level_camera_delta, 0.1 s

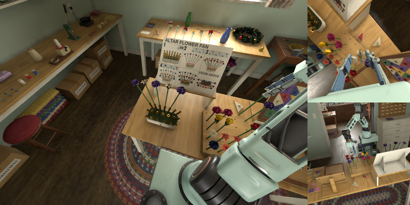R 593 443 376, -17 98 10, 71 5 71, 51. Base. Camera 787, 0 82 57, 100 0 0

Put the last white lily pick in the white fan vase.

R471479516500501501493 B500500500
